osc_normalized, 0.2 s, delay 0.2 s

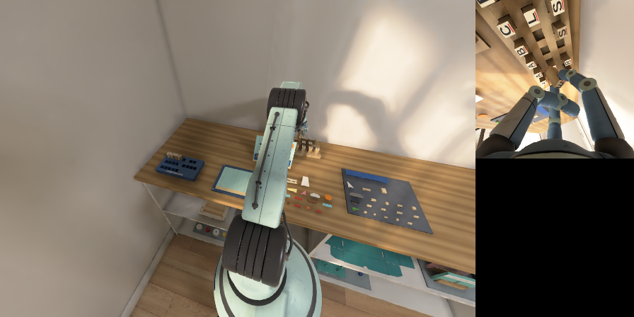R -117 -730 125, -33 -22 -92, -65 -65 39, 26, tips 0 28 102, 16 7 151, -15 8 150. Base. Head -73 46. Camera -8 133 728, 20 -67 -72, -96 -28 0

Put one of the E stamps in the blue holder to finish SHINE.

[0.366, 0.039, 0.008, 0.071, -0.057, 0.370, 0.84, 0.000, 0.000, 0.000, 0.000, 0.000, 0.000, 0.000, 0.000, 0.000, 0.000, 0.000, 0.000, 0.000, 0.000]
